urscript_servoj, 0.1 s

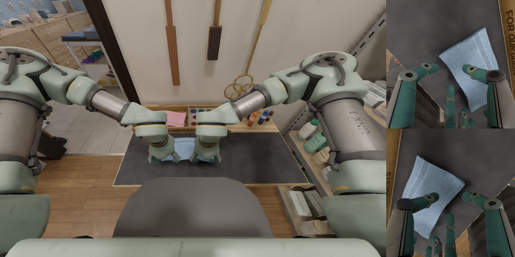R joints 101 18 -110 130 -128 88 90, 371 -47 60, 17 0 -99, -99 4 -17, 53, tips 0 -34 147, 30 17 147, -30 17 147. L joints 105 27 -116 136 -128 84 89, 371 109 61, 16 1 -99, 98 6 16, 53, tips 0 34 147, 30 -17 147, -30 -18 147. Torso joints 266. Base. Head 0 49. Camera 104 0 539, 66 0 -75, 0 -100 0
servoj([1.7639, 0.3139, -1.9235, 2.2717, -2.2341, 1.5384, 1.5736]) # right
rq_move(160) # right
set_thumb([0.000, -0.034, 0.147]) # right
set_index([0.030, 0.017, 0.147]) # right
set_middle([-0.030, 0.017, 0.147]) # right
servoj([1.8301, 0.4788, -2.0240, 2.3666, -2.2366, 1.4655, 1.5498]) # left
rq_move(160) # left
set_thumb([0.000, 0.034, 0.147]) # left
set_index([0.030, -0.017, 0.147]) # left
set_middle([-0.030, -0.018, 0.147]) # left
set_torso([0.266])
set_base([0.000, 0.000, 0.0000])
set_head([-0.0004, 0.8487])

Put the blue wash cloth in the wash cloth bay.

servoj([1.7748, 0.2996, -1.9462, 2.2652, -2.2249, 1.5085, 1.5404]) # right
rq_move(161) # right
set_index([0.029, 0.017, 0.147]) # right
set_middle([-0.029, 0.017, 0.147]) # right
servoj([1.8304, 0.4690, -2.0363, 2.3627, -2.2390, 1.4517, 1.5097]) # left
set_index([0.029, -0.017, 0.147]) # left
set_torso([0.268])
set_base([0.000, 0.000, -0.0004])
